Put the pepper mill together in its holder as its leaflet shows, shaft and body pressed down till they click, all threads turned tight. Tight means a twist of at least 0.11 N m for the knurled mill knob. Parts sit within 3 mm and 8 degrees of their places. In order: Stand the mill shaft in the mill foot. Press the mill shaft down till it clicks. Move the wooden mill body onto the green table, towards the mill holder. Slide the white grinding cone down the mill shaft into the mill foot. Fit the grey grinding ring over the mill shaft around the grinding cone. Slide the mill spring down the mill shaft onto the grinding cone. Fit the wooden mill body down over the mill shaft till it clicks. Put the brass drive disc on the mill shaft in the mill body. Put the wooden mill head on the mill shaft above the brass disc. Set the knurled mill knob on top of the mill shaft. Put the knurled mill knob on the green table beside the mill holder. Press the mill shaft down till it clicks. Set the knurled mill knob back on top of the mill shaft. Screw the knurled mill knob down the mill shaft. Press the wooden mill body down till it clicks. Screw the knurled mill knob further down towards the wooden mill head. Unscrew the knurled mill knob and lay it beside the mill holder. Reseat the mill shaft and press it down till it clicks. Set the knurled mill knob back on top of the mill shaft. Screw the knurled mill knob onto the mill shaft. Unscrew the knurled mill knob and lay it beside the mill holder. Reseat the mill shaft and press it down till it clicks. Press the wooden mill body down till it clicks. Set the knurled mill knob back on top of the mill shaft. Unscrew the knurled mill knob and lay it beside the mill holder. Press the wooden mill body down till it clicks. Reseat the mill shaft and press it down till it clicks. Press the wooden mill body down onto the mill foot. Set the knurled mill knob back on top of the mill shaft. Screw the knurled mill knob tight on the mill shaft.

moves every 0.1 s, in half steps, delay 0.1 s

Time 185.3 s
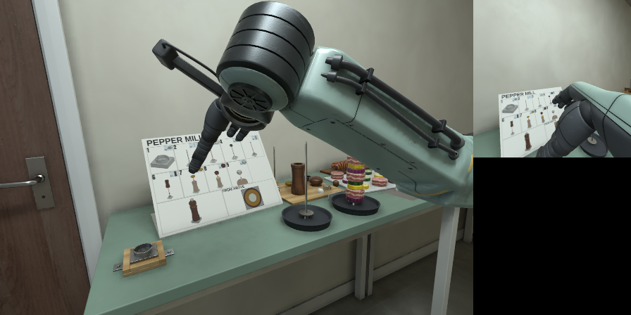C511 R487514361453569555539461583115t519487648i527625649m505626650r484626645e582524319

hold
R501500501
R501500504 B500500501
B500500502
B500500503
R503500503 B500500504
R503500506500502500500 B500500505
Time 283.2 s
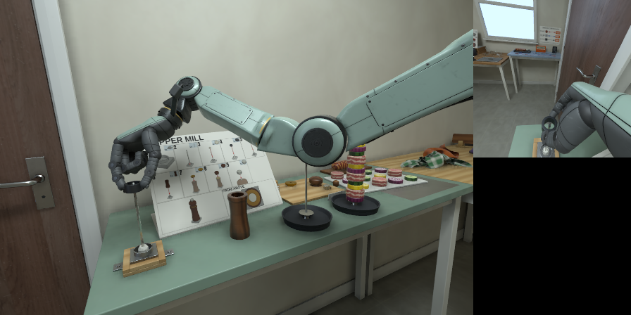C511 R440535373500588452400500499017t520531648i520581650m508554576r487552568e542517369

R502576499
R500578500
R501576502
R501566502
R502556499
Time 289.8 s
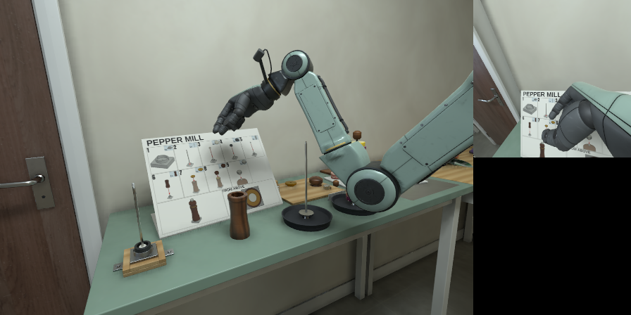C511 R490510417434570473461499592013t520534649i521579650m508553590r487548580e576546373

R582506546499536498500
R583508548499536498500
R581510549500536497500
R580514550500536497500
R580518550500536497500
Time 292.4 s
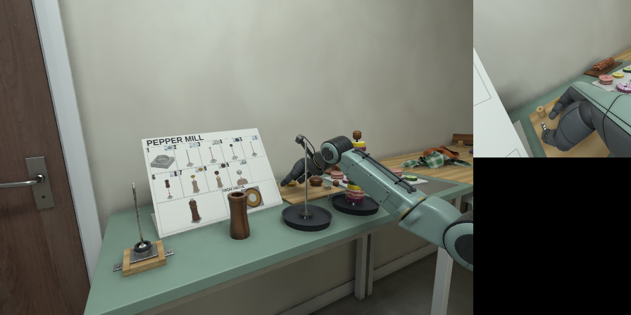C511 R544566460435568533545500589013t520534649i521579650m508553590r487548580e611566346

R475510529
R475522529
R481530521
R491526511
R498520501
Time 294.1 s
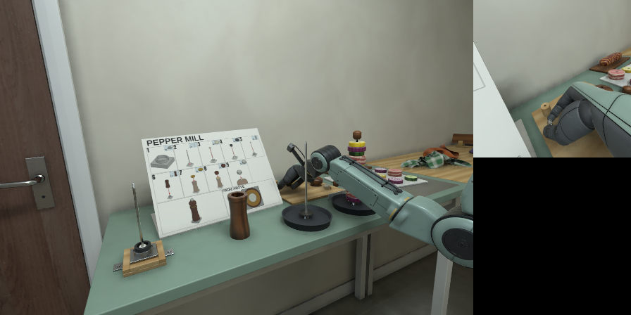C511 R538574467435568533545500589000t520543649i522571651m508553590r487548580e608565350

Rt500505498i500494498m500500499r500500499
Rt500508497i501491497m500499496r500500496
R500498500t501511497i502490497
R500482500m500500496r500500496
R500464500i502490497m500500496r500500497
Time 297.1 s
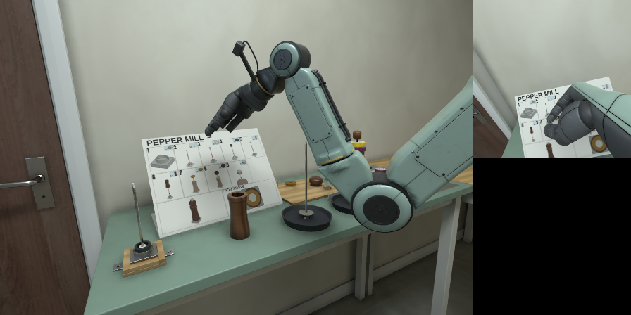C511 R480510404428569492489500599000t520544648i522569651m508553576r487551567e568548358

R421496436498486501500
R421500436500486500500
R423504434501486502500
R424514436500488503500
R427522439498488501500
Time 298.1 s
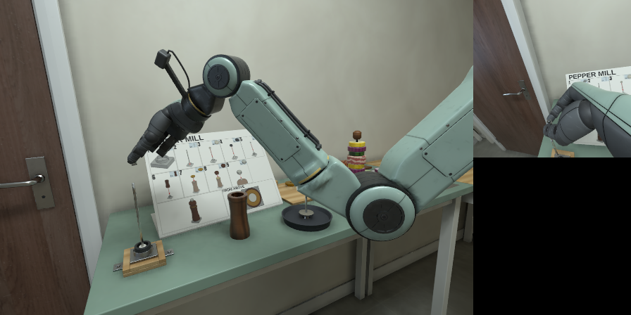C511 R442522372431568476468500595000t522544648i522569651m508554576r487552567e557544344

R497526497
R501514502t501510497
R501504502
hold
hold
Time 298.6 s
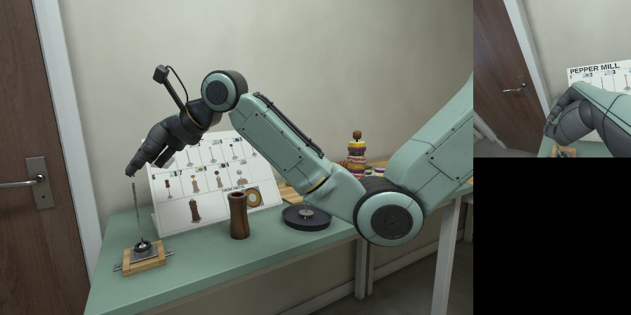C511 R442526372431568476468500595000t521544648i522569651m508554576r487552567e559545343

hold
R500508500
R500516500
R500516500
R500510500
R500508500
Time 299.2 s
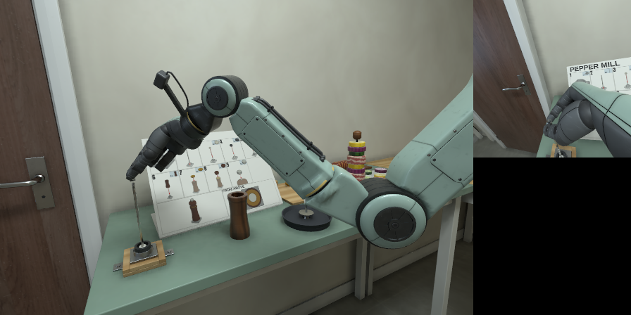C511 R442529372431568476468500595000t521544648i522569651m508554576r487552567e560546343

R503508500
R501508502
R498506501
R499506498
R502506499
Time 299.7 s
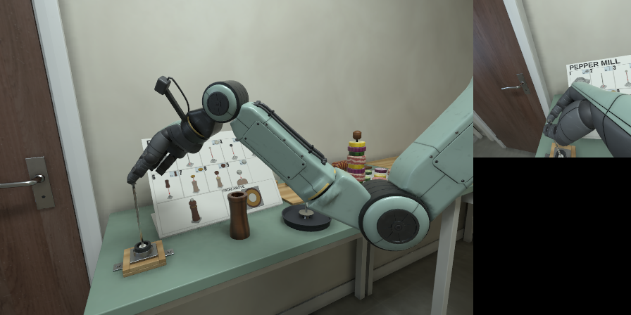C511 R442531372431568476468500595000t521544648i522569651m508554576r487552567e561547342

R500506500
R500506500
R500508500
R500508500t501509497i501489496
R500508500
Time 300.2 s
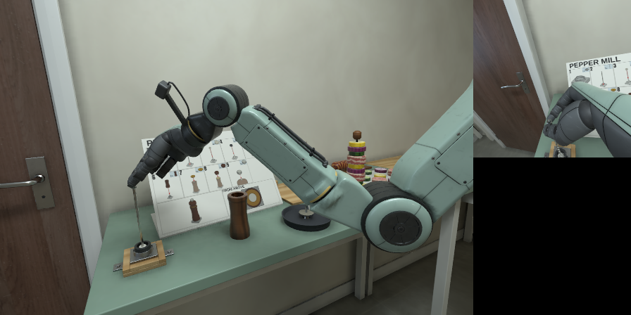C511 R442533372431568476468500595000t521544648i522569651m508554576r487552567e562548342

R500506500
R500504500
hold
hold
hold
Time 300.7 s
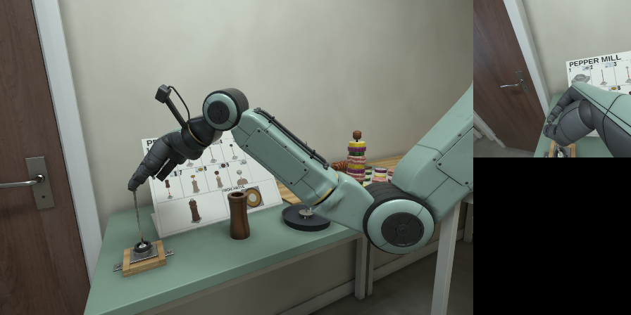C511 R442534372431568476468500595000t521543648i522569650m508554576r487552567e562548342

R500520500
R500542500
R500560500
R500570500
R503576500
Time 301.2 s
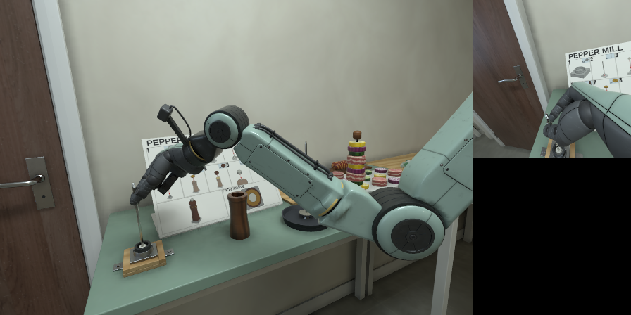C511 R442546372431568476468500595000t521543648i522569650m508554576r487552567e568552341

R501574502
R500566500
R502556499
R502542499
R500530500
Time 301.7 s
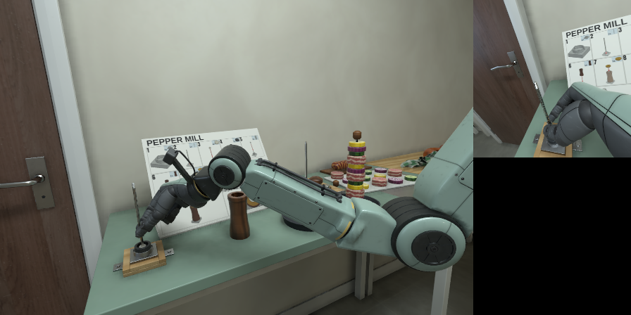C511 R442562372431568476468500595000t521543648i522569650m508554576r487552567e573555340

R500522500
R500514500
hold
hold
hold
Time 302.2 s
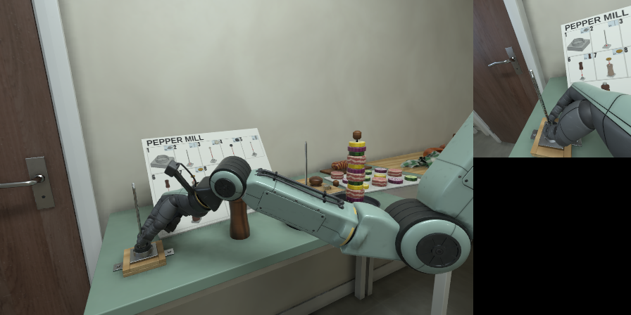C511 R442567372431568476468500595000t521543648i522569650m508554576r487552567e574556339

R500500500
Rt500507498i501492498
Rt500503499i500497499
Rt500499500i500501500
hold
Rt501499500i500501500
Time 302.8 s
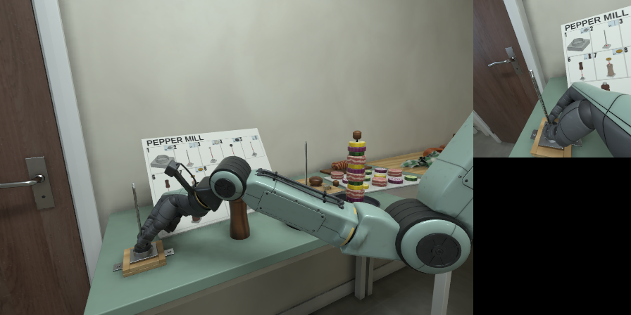C511 R442567372431568476468500595001t520542648i521570650m508554576r487552567e574556339

Rt501499500
Rt501497500i500503500
Rt500493500i499508499m500498503r500499503
Rt499494500i499507500m500499504r500499506
Rm500499509r500499506
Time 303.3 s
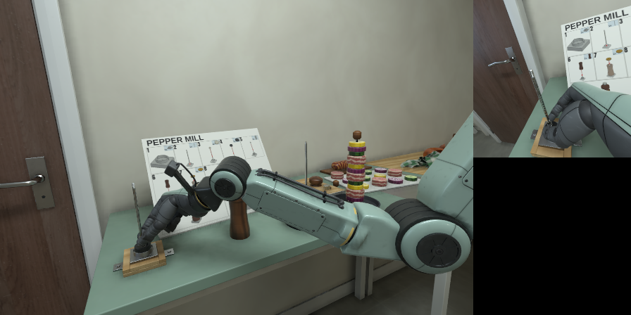C511 R442567372431568476468500595008t521537648i521575650m508553577r487551569e574556339

R501496502m500501506r500499507
R504484502m500500504r500499506
R511470504m500500503r500498505
R519458507m500500503
R526454509
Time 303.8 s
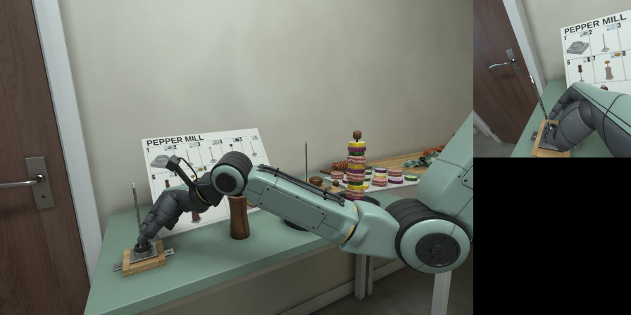C511 R444562373431568476468500595012t520535648i521579650m508553585r487549579e575556340

R526458509m500500503r500500501
R522466507
R518474506
R511484504m500500501
R504492502
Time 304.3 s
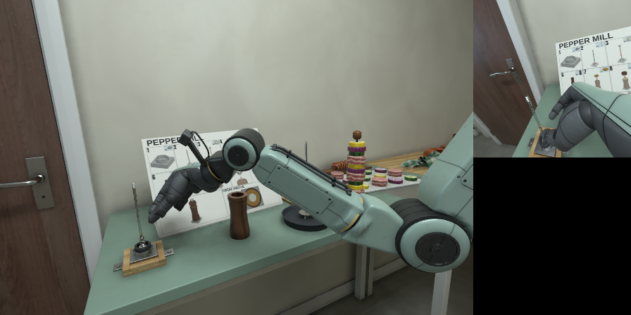C511 R450552375431568476468500595012t520535648i521578650m508553589r487548580e576557341

hold
hold
hold
Rt499499500i500502500m500500501
Rt499489502i500514502m499500512
Rt499472503i502529503m498517541
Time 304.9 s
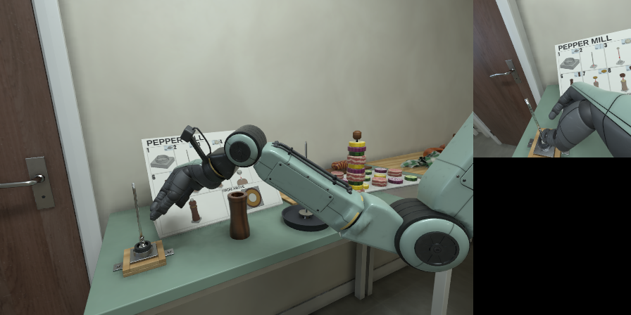C511 R450552375431568476468500595013t520534649i521580650m508553590r487548580e576556341

Rt500464501i506536500m497542555
Rt501465497i509531496m499566545
Rt501477496i508519496m502555521
Rm503533503
Rm502513499
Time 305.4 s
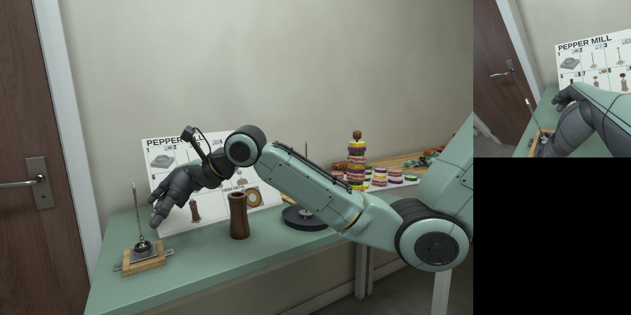C511 R450552375431568476468500595115t520488648i530625649m508620651r487548580e576556341

hold
Ri500498501m501500500
R514496504t500503501i500494501m500495500
R532488510501502502500t500507501i500491501m500491500
R552478518500504503500t500510501i500490500m500490500
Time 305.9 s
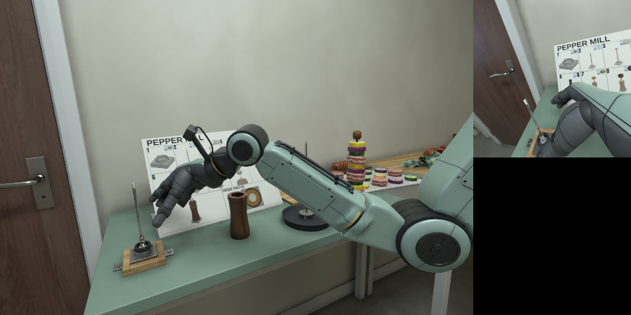C511 R453550376430568477468500595110t520490648i530618651m508620650r487548580e578558341

R569472525498506501500t500511500m500489500
R580470532498506501500t500510500i500494499m500489500
R587468534500506503500t500510500i500493500m500490500
R592470534500506503500t500505500i500491500m500495500
R594476536500504503500t500505500i500496500m500497500
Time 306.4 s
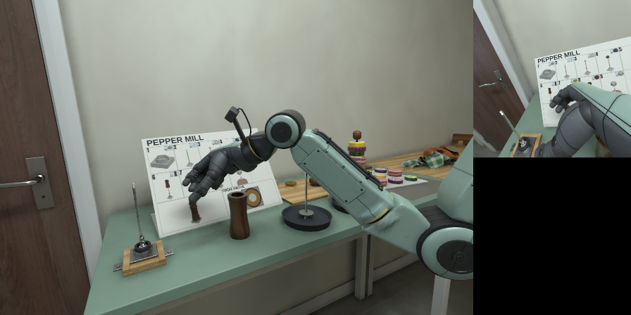C511 R473543383427566480474500596082t520505649i530607650m508605650r487548580e587561341

R594484536498504504500t500504500i500497500
R596490536498504504500i500501500m500497500r500500499
R594508536498502504500t500507500i500498500m500495500r500500497
R588532535498502507500t499500500i500501500m500499500r499500500
R566554528498498507500t500504500i500498500m500499500r499500500
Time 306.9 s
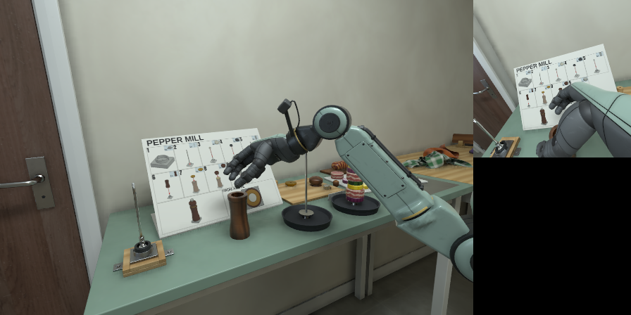C511 R499541393424562482477500597071t520511649i530603650m508601650r487548578e604566340

R538570517498496507500t500498500i500499500m500502500r500500502
R515572511498496504500m500502500
R501564504500496503500
R496548501500496503500
R497534500
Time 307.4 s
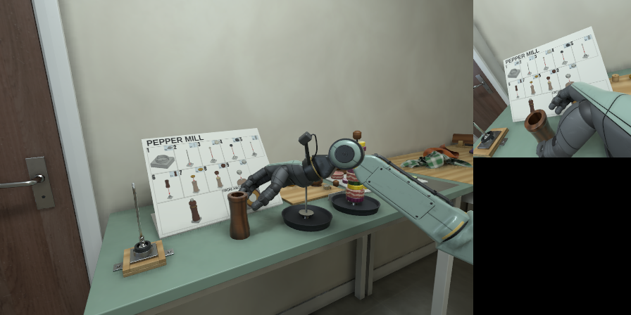C511 R506559397422558477472500596073t520510649i530602650m508603650r487548580e620568330

R498520501
R500508500500500500500
hold
hold
hold
R488506495
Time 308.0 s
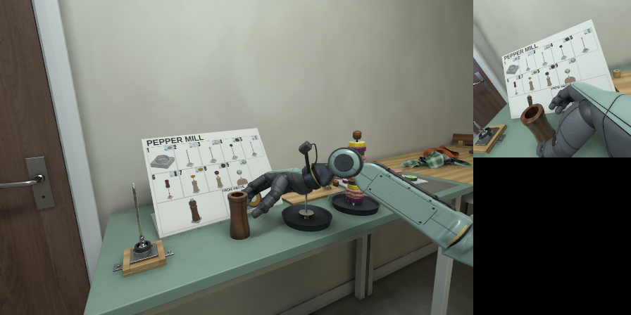C511 R506562397421558477472500596073t520510649i530602650m508603650r487548580e621568329

R475510492
R472510492
R475506492
R481504493
R486502496
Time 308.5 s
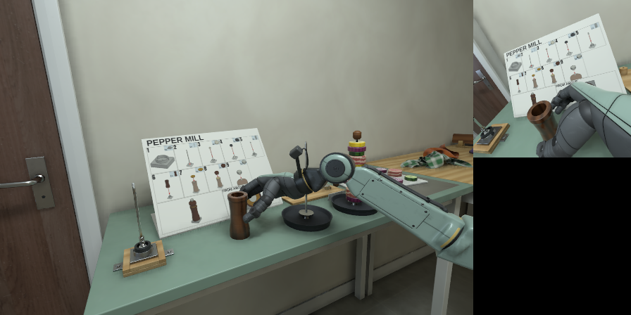C511 R499564395422558477472500596073t520510649i530602650m508603650r487548580e618568331

R493500498
hold
R500500500
hold
Rt500501500m500498500
Rt500505500i500497500m500495500
hold
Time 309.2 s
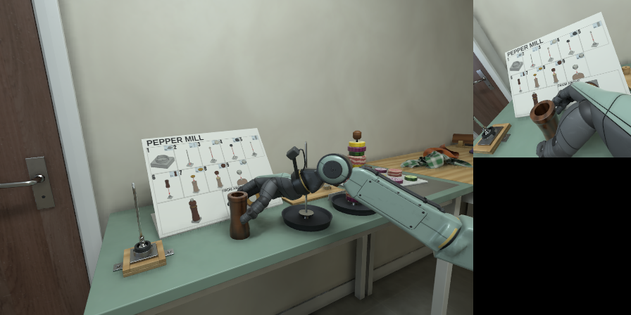C511 R498564394421558477472500596071t520511649i530602650m508601650r487548580e618568331

Ri500496500m500495500
Rt500504500i500496500m500495500
Rt500504500i500496500m500495500
Ri500495500m500495500
Rt500504500i500495500m500495500
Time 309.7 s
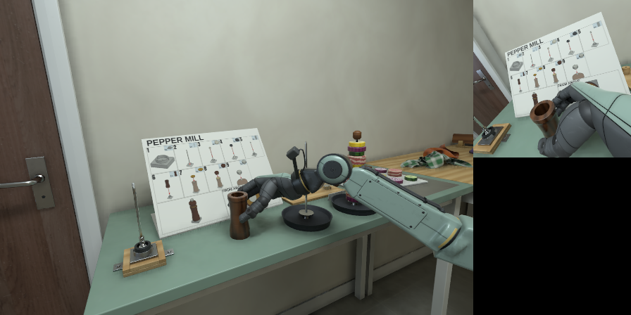C511 R498564394421558477472500596059t520517649i530596650m508594650r487548580e618568331

Rt500504500i501495500m500495500
Rt500504500i501494500m500495500
Rt500504500i500494500m500495500
Rt500504500i500494500m500495500
Rt500504500i500494500m500495500
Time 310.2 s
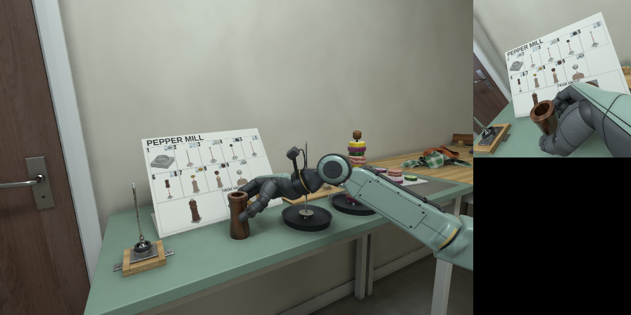C511 R498564394421558477472500596045t520523649i531587650m508586650r487548580e618568331

Rt499500500i500494500m500500499
Rt500502499i500498499m500499499
Rt501515497i499493498m500493498r500500498
Rt502529493i498488496m499487496r500500496
Rt503537489i498483495m499483494
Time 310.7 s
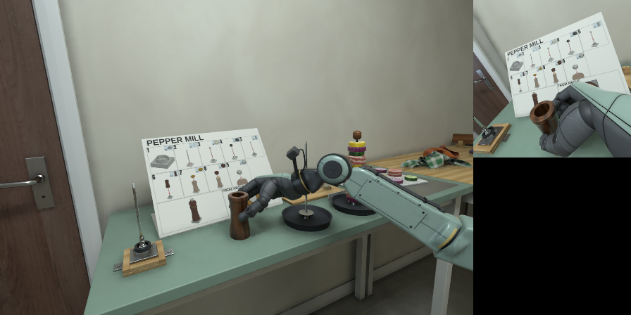C511 R498564394422558477472500596040t520525648i531583650m508584649r487548578e618568331

R500496500i498483495r500500496
R500482500i498482495r500500497
R497464500m499483494r500500497
R492450497r500501497
R484442493500498500500
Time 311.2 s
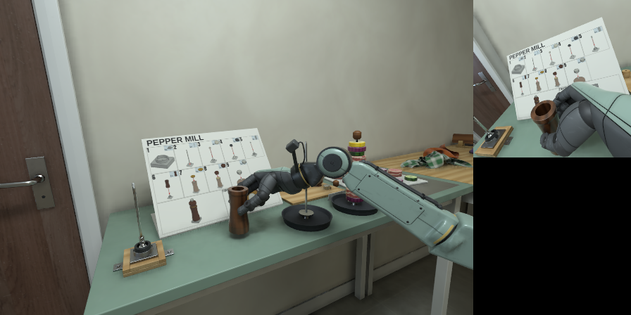C511 R498559394421558477472500596038t520526648i531583650m508584649r487549573e616568332

R468432488m500483494r500501497
R457422484500498500500
R450414482500496500500r500501497
R449412480
R449410480500498500500
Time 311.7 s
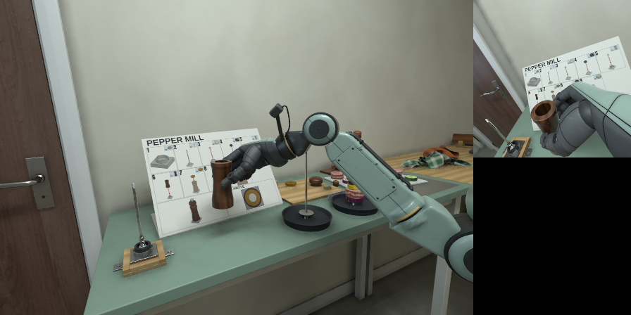C511 R487538390422558476470500595038t520526648i531583650m508584649r486550569e602565341

R448410479500496500500r500501499
R444412477
R441416477500496500500
R437422475500496500500
R430430473500496500500
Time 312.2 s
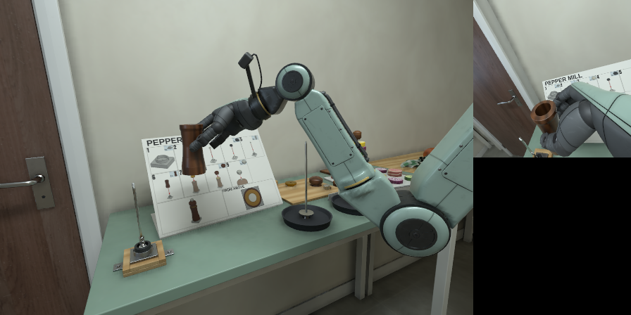C511 R472514384423558473467500595038t520526648i531583650m508584649r486551568e577556349

R420448468500494500500
R413468466501494502500
R417494468501496502500
R424516470498496501500
R442532478500496503500
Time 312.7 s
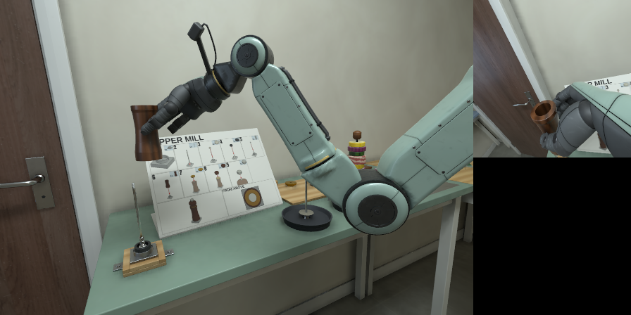C511 R447506374425558469462501593038t520526648i531583650m508584649r486551568e557543348

R461538486
R484534493
R496526498500500500500
R500514500
hold
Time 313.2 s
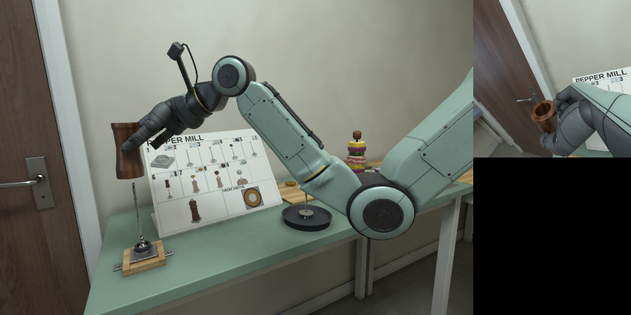C511 R442514372425558468461500592038t520526648i531583650m508584649r486551568e558544346

hold
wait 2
R500506500502500499500
R498510501503500495500
R498510501503500495500
R500510500502500496500
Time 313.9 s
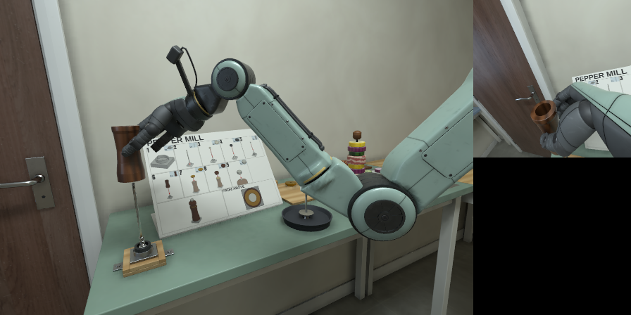C511 R442515372426559469461499592038t520526648i531583650m508584649r486551568e558544346

R500514500502500496500
R500518500
R500530500
R500544500
R500560500
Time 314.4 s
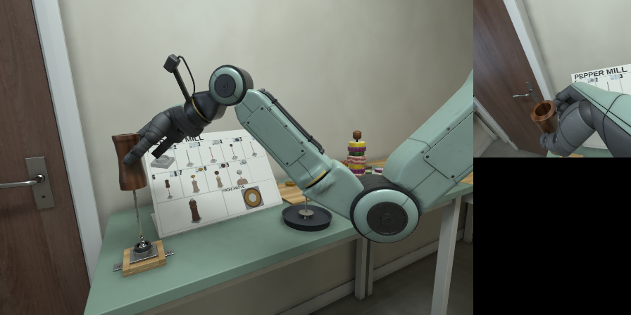C511 R441522372427562470461499592038t520526648i531583650m508584649r486551568e561547345

R502576499
R500584500
R500586500
R503580500
R503568500
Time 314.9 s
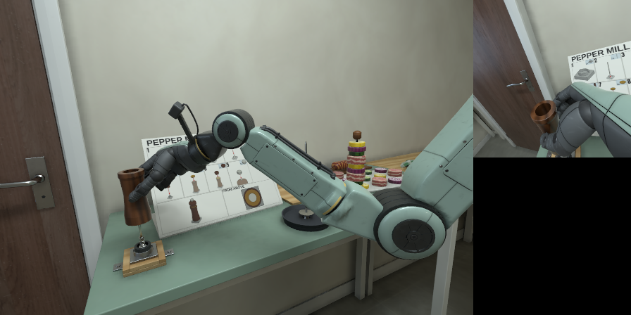C511 R441541372427562470461499592038t520526648i531583650m508584649r486551568e569553343

R500552500
R500538500
R500526500
R500518500
R500514500
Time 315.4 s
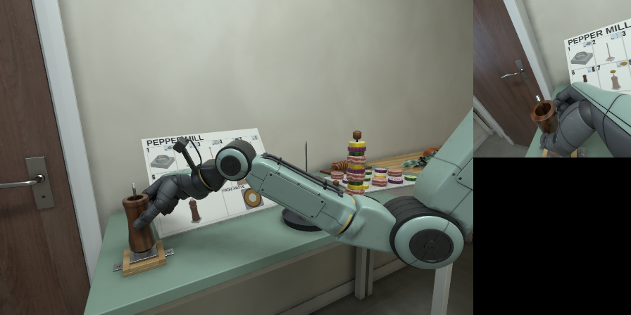C511 R441556372427562470461499592038t520526648i531583650m508584649r486551568e575556341

R503512500
R503512500
R500512500
R500514500
R500518500
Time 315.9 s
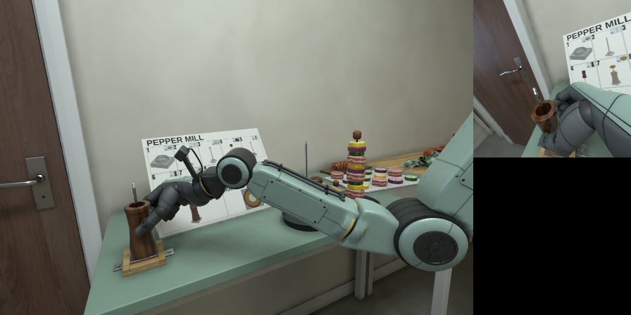C511 R441559372427561470461499592038t520526648i531583650m508584649r486551568e576556341

R500524500t502534490i498483496m499482493
R500532500
R500538500
R502544499i497482495m499484495
R500548500
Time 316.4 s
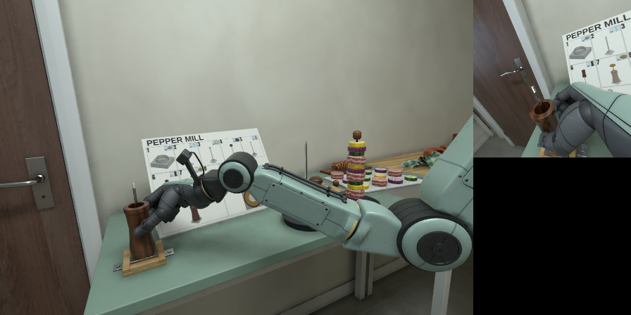C511 R441560372426560470461497592038t523526648i531583650m509583649r486551568e577557341

R499552498
R499548498
R500548497
hold
R499546498
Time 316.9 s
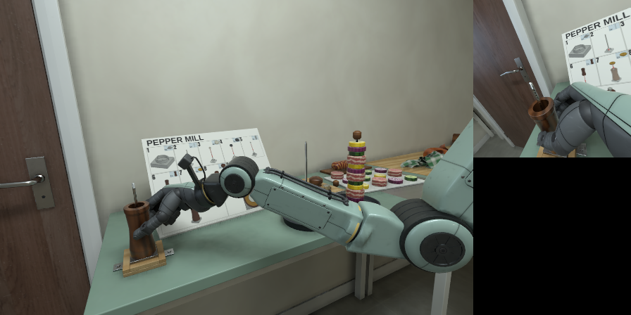C511 R441561372425559470461497592038t526526648i531582650m509584649r486551568e577557341

hold
hold
R499534498
R499522498
R499512498
R500502497
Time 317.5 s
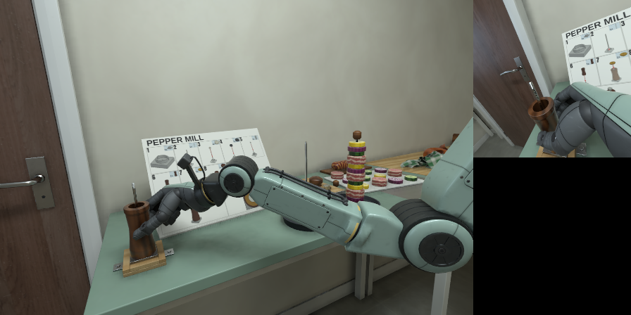C511 R441561372426560470461498592038t526526648i531582650m509584649r486551568e577557341

R502494499t498534490
R502488499
R500488500
hold
Rt502534489m499482494
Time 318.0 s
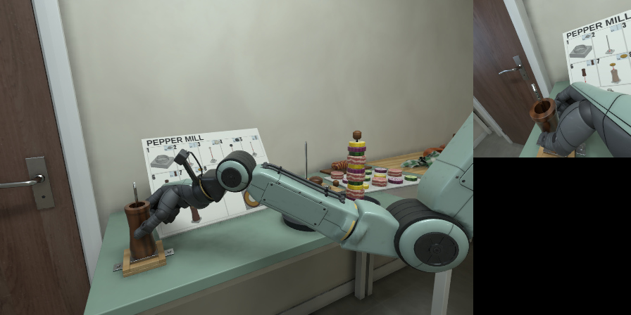C511 R441560372427562470461499592038t523526648i530582650m508584649r486551568e576557341

hold
hold
R502498499
R502502499
R502504499t503534490
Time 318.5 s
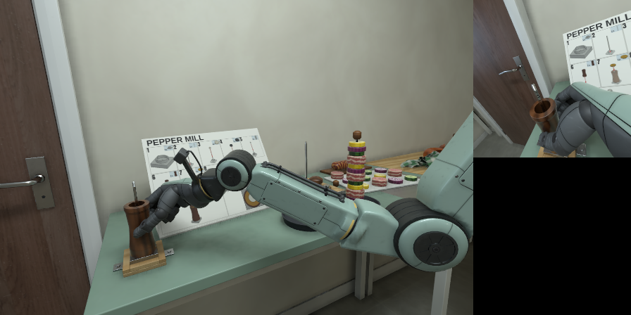C511 R441560372427562470461499592038t523526648i530582650m507584649r486551568e576557341

R502504499
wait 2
Rt502526493i499487497m500487496
Rt500509499i500496499m500495499
Rt500499500i500501500m499500500
Rm500501500
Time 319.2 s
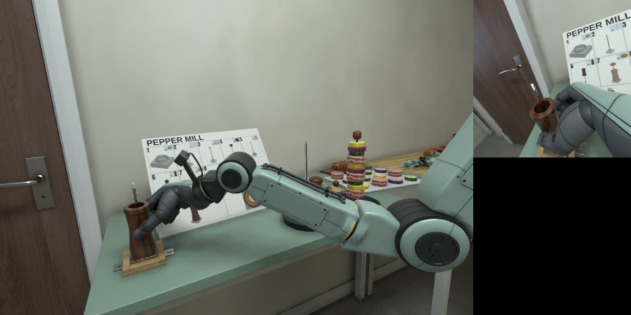C511 R441561372427562470461499592040t524525649i530583650m507585650r486551568e576557341

hold
Rt500499500i500500499m500501500
Rt500497500i500502500m500502500
Rt499494500i500507500m500507500r500499503
Rt497492500i500512500m501511500r500498507
Rt497491500i500513500m501511500r500497508
